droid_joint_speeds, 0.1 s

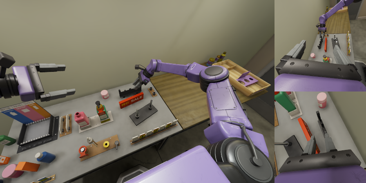R joints 93 43 63 66 128 62 -95, 631 -217 975, 13 61 -78, 98 -22 -1, 32. L joints 127 70 70 120 126 44 -72, 486 106 1280, 33 -84 -44, -90 -14 -41, 94. Torso joints 842. Base. Camera 122 -29 1554, 60 -24 -76, -37 -93 0

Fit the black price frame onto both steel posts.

[-0.22, -0.58, 0.02, -1.02, -0.05, 0.74, -0.82, 0.66, 0.00, 0.00, 0.00, 0.00, 0.00, 0.00, 0.01, 0.00, 0.000, 0.000, 0.000, 0.00]
